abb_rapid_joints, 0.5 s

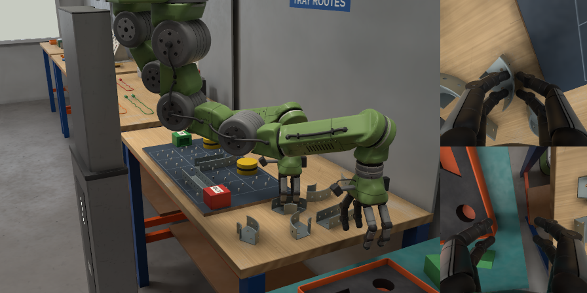R joints 50 -2 65 42 132 132 -1, 378 -557 910, 0 0 -100, 14 99 0, 69, tips 18 -43 146, 18 43 146, -18 43 146, -18 -43 147. L joints -53 31 3 68 135 127 71, 394 -218 848, 0 0 -100, 45 89 0, 8, tips 18 11 146, 18 -13 147, -18 -16 147, -18 12 147. Torso joints 748. Base. Camera -325 -1295 1475, 39 86 -34, 91 -42 -2
T_ROB_R: MoveAbsJ [50.4,-2.1,64.6,42.3,131.7,132.0,-0.6], vmax, fine, tool0;
T_ROB_R: g_MoveTo 69.4;
T_ROB_R: Set_thumb [18.4,-42.5,146.4];
T_ROB_R: Set_index [18.4,42.8,146.4];
T_ROB_R: Set_middle [-18.4,43.1,146.5];
T_ROB_R: Set_ring [-18.4,-42.8,146.5];
T_ROB_L: MoveAbsJ [-53.0,31.2,3.2,67.6,134.6,127.3,70.8], vmax, fine, tool0;
T_ROB_L: g_MoveTo 8.2;
T_ROB_L: Set_thumb [18.1,11.0,146.4];
T_ROB_L: Set_index [18.4,-13.1,146.5];
T_ROB_L: Set_middle [-18.4,-16.2,146.7];
T_ROB_L: Set_ring [-18.4,12.3,146.6];
Set_torso [747.7];
Set_base [0.0,0.0,0.0];

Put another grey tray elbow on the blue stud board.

T_ROB_R: g_MoveTo 69.9;
T_ROB_R: Set_thumb [18.4,-43.5,146.4];
T_ROB_R: Set_index [18.4,43.2,146.4];
T_ROB_R: Set_ring [-18.4,-43.1,146.5];
T_ROB_L: MoveAbsJ [-53.0,31.2,3.1,67.6,134.8,127.0,71.0], vmax, fine, tool0;
T_ROB_L: g_MoveTo 0.0;
T_ROB_L: Set_thumb [18.1,2.8,144.7];
T_ROB_L: Set_index [18.4,-3.4,143.8];
T_ROB_L: Set_middle [-18.4,-9.9,144.0];
T_ROB_L: Set_ring [-18.4,0.5,143.5];
Set_base [-0.2,0.0,0.0];
